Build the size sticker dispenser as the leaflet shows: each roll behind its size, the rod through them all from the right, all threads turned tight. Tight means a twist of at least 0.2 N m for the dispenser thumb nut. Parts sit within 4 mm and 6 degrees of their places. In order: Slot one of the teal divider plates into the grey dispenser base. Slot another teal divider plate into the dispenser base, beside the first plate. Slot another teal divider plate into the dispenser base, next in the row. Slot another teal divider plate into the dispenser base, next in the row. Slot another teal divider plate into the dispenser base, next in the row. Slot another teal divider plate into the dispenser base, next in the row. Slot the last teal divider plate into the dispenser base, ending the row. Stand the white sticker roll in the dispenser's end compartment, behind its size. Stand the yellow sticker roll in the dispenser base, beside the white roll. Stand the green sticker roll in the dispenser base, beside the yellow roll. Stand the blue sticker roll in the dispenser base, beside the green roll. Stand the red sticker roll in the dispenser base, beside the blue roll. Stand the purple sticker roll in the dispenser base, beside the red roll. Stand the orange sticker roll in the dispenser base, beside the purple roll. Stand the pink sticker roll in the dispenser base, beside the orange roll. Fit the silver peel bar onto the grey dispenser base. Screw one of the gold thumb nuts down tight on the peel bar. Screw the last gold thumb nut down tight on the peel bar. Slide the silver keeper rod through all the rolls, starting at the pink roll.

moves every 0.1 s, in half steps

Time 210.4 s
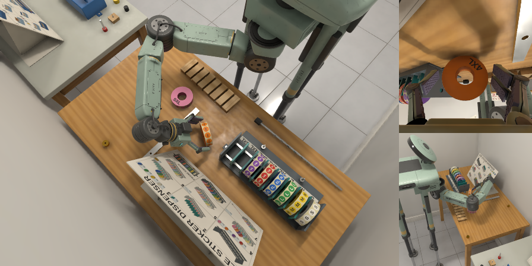C571 R497716323567571519473500596106e461672402

R496488499
R494472498
R491456498499496502500
R490446497496490502500
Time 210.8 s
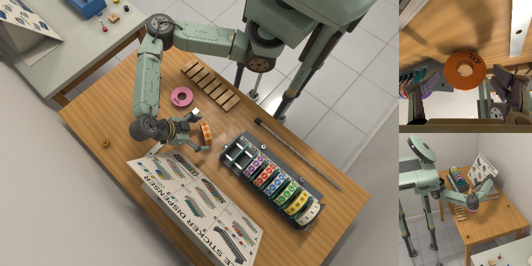C571 R495710323567572520471500596106e461669401

R496458499491478505500
R502476501484466510500e506460484
R506486502477454512500e507458485
R509486502472444515500e509458484
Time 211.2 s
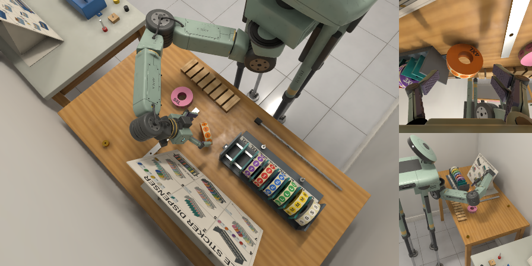C571 R495703323556579526448509585106e462661397

R509488502469440518500e511458491
R507486504469438518500
R507486504470438517500
R509486502470438517500
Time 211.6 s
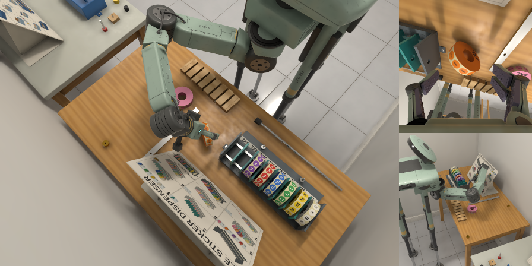C571 R497700323532591526414516549106e463656396

R510486501469438518500e510472516
R510486501467440517460e512472523
R509486502469440515460e505496525
R507488501473446514460e498516522
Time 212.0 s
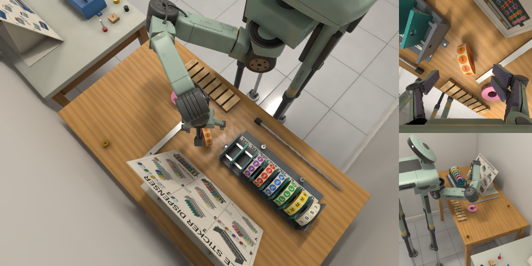C571 R499697323509599513400509500103e465653400

R506490500478456513460e497516519
R506494500485468508460e503500518
R503502500491480505460e507488519
R500508500495490503467e507486516
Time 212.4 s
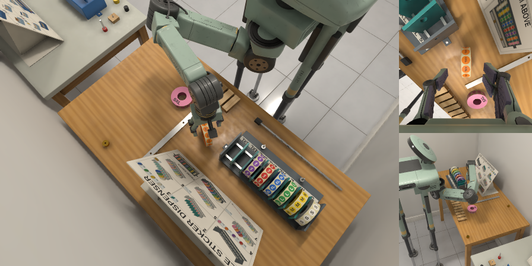C571 R500696323500600501404500474070e465653404

Re505490509
hold
hold
hold
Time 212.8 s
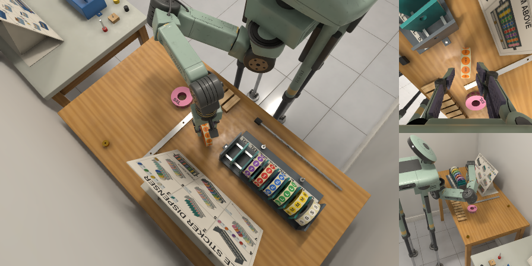C571 R500696323499600500404499472046e466652405

R502508501
R500518503
R499530502500500497500
R500538500
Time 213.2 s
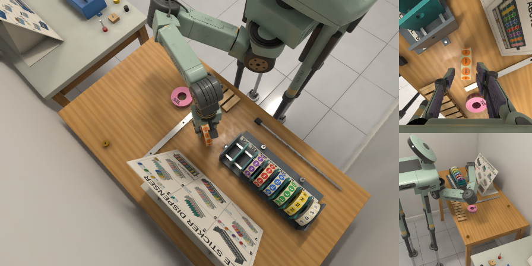C571 R500700324500600500404500472046e465654406

R500532500
R502520501
R500508500
hold
